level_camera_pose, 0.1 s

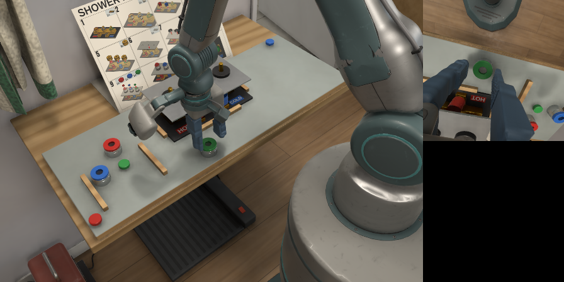R -55 705 655, 0 100 0, -81 0 -58, 49. Camera 773, -3 73 68, 100 4 0
R486676414500600500419500442049

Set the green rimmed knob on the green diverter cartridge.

R486681414500600500419500442049
